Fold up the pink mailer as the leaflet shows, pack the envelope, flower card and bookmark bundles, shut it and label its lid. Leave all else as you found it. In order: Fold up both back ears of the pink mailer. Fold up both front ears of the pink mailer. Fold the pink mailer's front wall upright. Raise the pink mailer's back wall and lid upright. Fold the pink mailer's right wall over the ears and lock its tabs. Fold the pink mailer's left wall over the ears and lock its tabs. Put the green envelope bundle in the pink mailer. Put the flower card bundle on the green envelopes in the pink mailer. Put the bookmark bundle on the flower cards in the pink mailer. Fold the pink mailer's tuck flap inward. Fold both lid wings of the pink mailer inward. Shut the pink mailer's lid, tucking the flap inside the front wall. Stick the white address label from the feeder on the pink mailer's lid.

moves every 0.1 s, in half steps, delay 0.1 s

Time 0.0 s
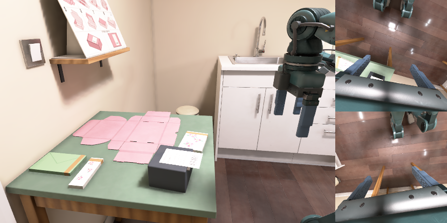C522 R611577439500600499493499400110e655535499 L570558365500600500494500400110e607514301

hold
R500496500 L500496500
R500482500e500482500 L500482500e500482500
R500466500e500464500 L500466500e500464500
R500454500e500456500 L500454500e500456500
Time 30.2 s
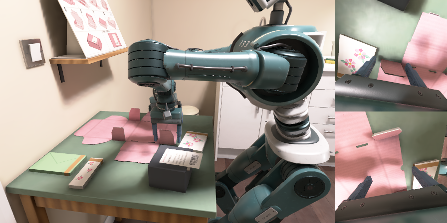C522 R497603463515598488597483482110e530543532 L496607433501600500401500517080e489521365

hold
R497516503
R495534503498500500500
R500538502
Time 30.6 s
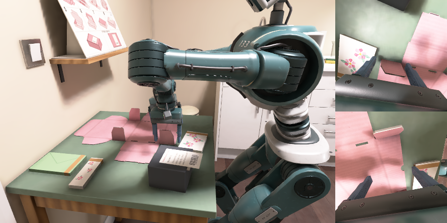C522 R497605463515598489597483483110e529544531 L496607433501600500401500517080e489521365

R506534501 L498500500
R513536501 L489500505
R517542502 L481502507500502502500
R517540502 L481502505
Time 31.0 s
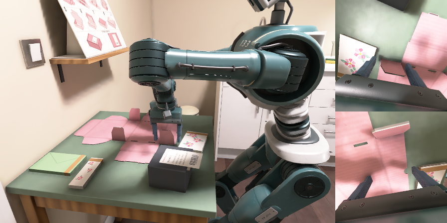C522 R496609463511599488598487484109e530546532 L496606433500600500401500517080e489521365

R517540502 L484500504
L486492503
L486482503
L481474505
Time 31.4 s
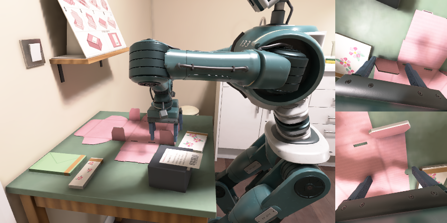C522 R496609463507599489598491483110e531546532 L493606434499600501402499518080e489521365

L474472504
L464472505
L456474506500498502497
L450480508
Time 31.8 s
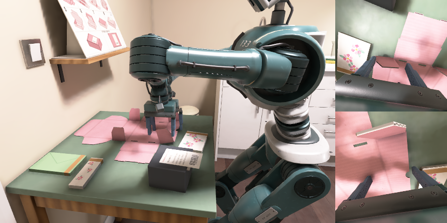C522 R496609463507599489598492483110e531546532 L490600434501600500402501518081e489519364

L449486508501500504492
L450492508e500492508
L454500507501500504494
L458504506
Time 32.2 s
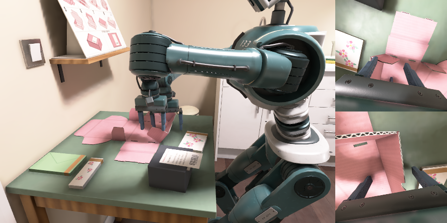C522 R496609463507599489598491483110e531546532 L482595436501600501402501518072e489517365

L461506507
L463506509
L467508510500500502497
L477520508
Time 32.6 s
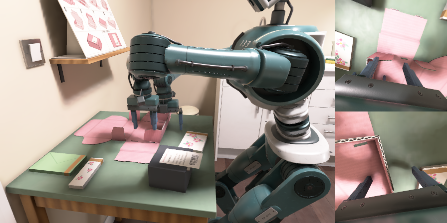C522 R496609463507599489598491484110e531546532 L474595437500600501402500518067e489518367

R515534501497500480494 L488530503
R508520500498500482500e496504493 L498528500
R500504500498500484480
R496498501500500490500 L506522499498500500500
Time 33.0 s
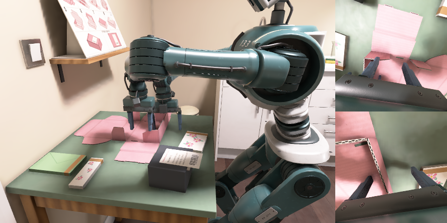C522 R496609463508599489598491483104e531545532 L471597438500600502402500518063e489520368

R488498501499500496480
R476500504500500502500
R470502505501500506483 L506522499
R468504506502500508500
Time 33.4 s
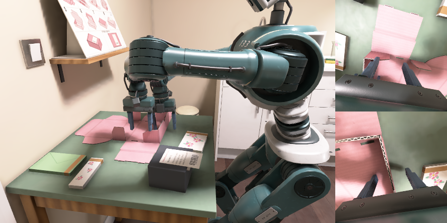C522 R493609463509599489598490483075e530545531 L471597438501600501402500518063e489520369

R468506506499500506500
R474510504
R482516502
R494526501
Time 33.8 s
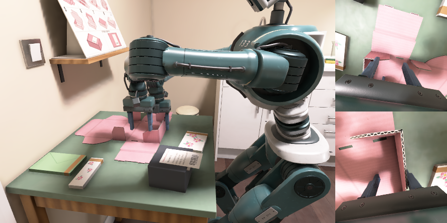C522 R487610465505599490598494484063e529545529 L471597438500600501402500518063e489520369

R503540503 L504520499500500500505
R505542505 L498510499
L488498501500500500510
L460482504
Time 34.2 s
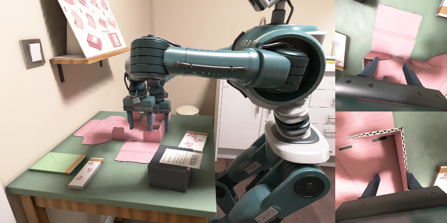C522 R486610465501600490599498483063e529545530 L471596438500600501402500518067e489520369

L434470510500498502504e499486523
L416480512
L409498516
L425526512
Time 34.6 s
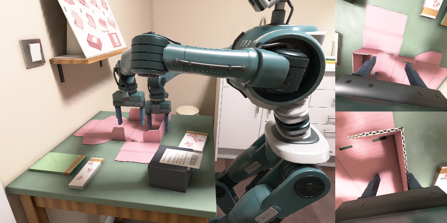C522 R486610465500600490599499483063e529545530 L459591440500600501401499517080e488519373

L449544510
L471558507
L488560503
L496550501
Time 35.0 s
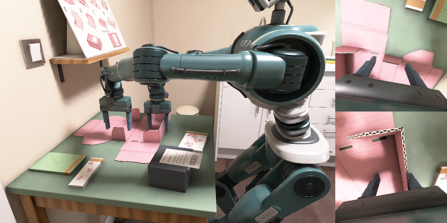C522 R486610465500600490599499483063e529545530 L448599442500600501401500517080e488526381

L496534501
L496518501
Le499494504
hold
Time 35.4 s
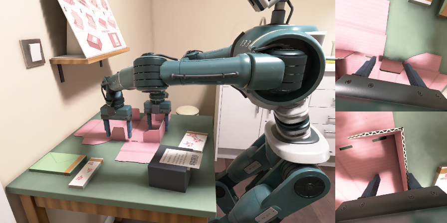C522 R486610465500600490599499483063e529545530 L447606442499600501401499517080e488531382

hold
L506506499
L512508497
L511506495
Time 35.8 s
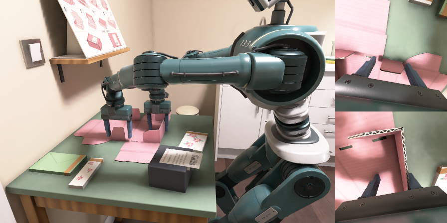C522 R486610465500600490599499483063e529545530 L448606442499600501401499517080e488529382

L508502498
L510494500
L512488499
L518482498
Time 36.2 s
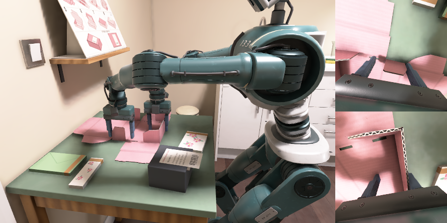C522 R486610465500600490599499483063e529545530 L450605441498600501401498517081e488528379

L526478496
L534478496
L540484494499500494497
L544488494
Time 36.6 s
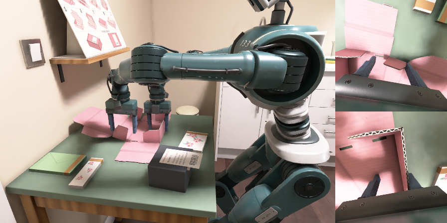C522 R486610465500600490599499483063e529545530 L454599440497600502401497517081e488524375

L544494494498500492491
L542500494e502488489
L539506493497502495493
L535510493
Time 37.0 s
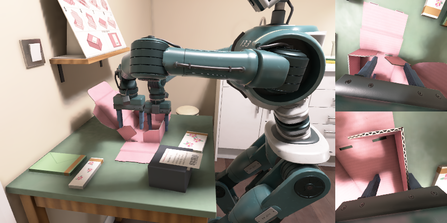C522 R486610465500600490599499483063e529545530 L462595439497600502401497516073e488520371

L532510494499500494500
L531508499
L529510501
L517522502
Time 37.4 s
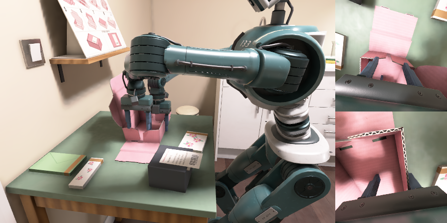C522 R486610465500600490599499483063e529545530 L469595438498600501401498516066e489519369

L504532501499500496489
L499532502
R505536505499500488505 L498528507
R501518506 L495526514
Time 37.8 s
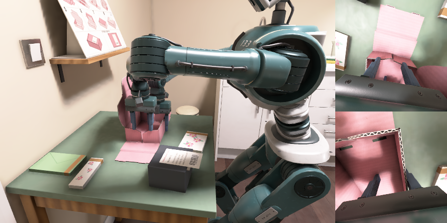C522 R486610465500600490599499483062e529545530 L472597438499600501401499516056e489520369

R498498509 L496524519
R494482510 L497524521502500501500
R499462506499502494492e499476506 L499524515
R503438514500508500500e504462517
